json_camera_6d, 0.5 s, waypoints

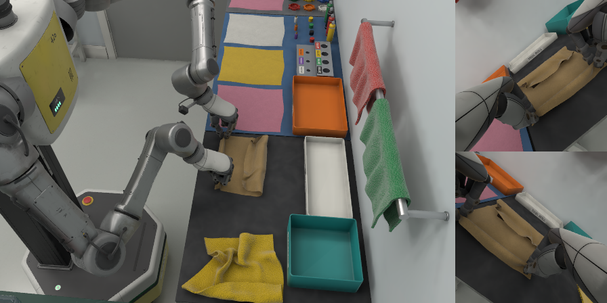R -24 87 1251, 2 65 76, 100 2 -4, 0, tips 17 44 136, 17 58 136, 7 48 68, -11 47 60. L -10 -55 1367, 2 64 76, -98 -13 14, 0, tips 17 -43 135, 18 -57 136, 7 -49 68, -11 -46 60. Base. Camera 1036, 0 -64 -77
{"right": {"position": [-0.024, 0.087, 1.251], "rotation": [0.042, -0.763, 0.645, 0.999, 0.018, -0.044], "gripper": 0.000, "thumb": [0.017, 0.044, 0.136], "index": [0.017, 0.058, 0.136], "middle": [0.007, 0.048, 0.068], "ring": [-0.011, 0.047, 0.060]}, "left": {"position": [-0.010, -0.055, 1.367], "rotation": [-0.192, 0.753, -0.629, -0.981, -0.132, 0.141], "gripper": 0.000, "thumb": [0.017, -0.043, 0.135], "index": [0.018, -0.057, 0.136], "middle": [0.007, -0.049, 0.068], "ring": [-0.011, -0.046, 0.060]}, "base": [0.000, 0.000, 0.000]}

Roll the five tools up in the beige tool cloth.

{"right": {"position": [-0.009, 0.074, 1.235], "rotation": [0.042, -0.763, 0.646, 0.999, 0.018, -0.044], "gripper": 0.000, "thumb": [0.020, 0.066, 0.128], "index": [0.022, 0.037, 0.128], "middle": [0.007, 0.048, 0.068], "ring": [-0.011, 0.047, 0.060]}, "left": {"position": [0.005, -0.067, 1.351], "rotation": [-0.194, 0.754, -0.627, -0.981, -0.134, 0.142], "gripper": 0.000, "thumb": [0.020, -0.064, 0.127], "index": [0.021, -0.037, 0.127], "middle": [0.007, -0.049, 0.067], "ring": [-0.011, -0.046, 0.060]}, "base": [0.000, 0.000, 0.000]}
